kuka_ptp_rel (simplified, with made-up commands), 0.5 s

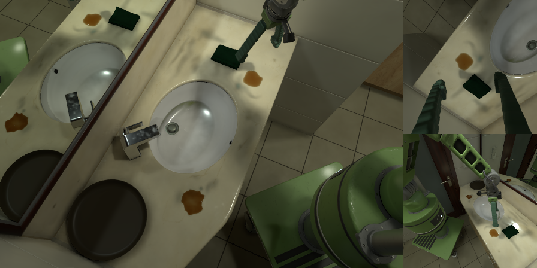R joints -13 36 102 -11 31 17, 689 106 1027, 22 -5 -97, -7 99 -7, 119. Torso joints 100. Camera 142 559 1824, 36 -17 -92, -37 -93 3

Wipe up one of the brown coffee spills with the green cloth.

PTP_REL {A1 7.91, A2 6.13, A3 -5.70, A4 32.13, A5 1.11, A6 2.93}
GRIP(115.2)
